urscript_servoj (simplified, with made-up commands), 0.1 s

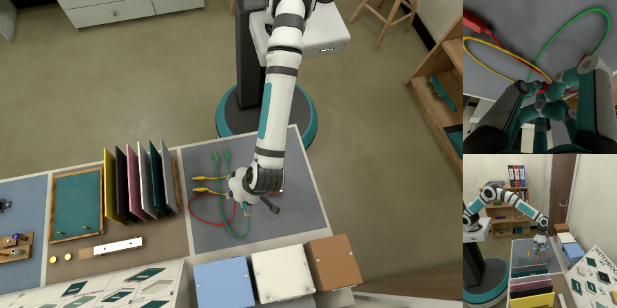R joints 21 44 78 -18 66 94, 603 -285 65, -21 -23 -95, -25 -93 28, 8, tips 0 -8 147, 26 -8 108, 7 13 148, -7 13 148, 20 6 94. Torso joints 554. Base. Camera 859 -324 927, -40 4 -91, 19 98 -4
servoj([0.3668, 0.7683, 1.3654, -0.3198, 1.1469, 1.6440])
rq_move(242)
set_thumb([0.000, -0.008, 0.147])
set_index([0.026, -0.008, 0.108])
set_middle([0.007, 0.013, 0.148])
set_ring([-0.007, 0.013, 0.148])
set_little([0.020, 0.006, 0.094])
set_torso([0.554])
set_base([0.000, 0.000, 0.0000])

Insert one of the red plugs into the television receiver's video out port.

servoj([0.3612, 0.7674, 1.3697, -0.3973, 1.1452, 1.5463])
rq_move(255)
set_thumb([0.000, 0.011, 0.135])
set_index([0.026, -0.008, 0.109])
set_middle([0.001, 0.000, 0.141])
set_ring([0.000, -0.002, 0.140])
set_little([0.020, 0.006, 0.093])
set_base([0.000, 0.000, 0.0001])
